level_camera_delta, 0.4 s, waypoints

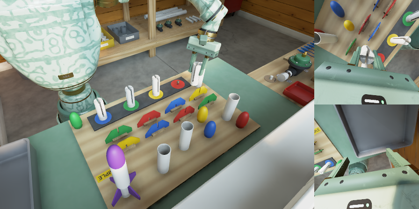R -475 371 253, 0 100 0, -90 0 -43, 110. L 159 442 624, -17 96 -24, -82 0 57, 33. Base. Camera 620, 1 71 70, 100 -1 0

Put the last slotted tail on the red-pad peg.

R500500500500500500500 L450529599500544501490 B500500500
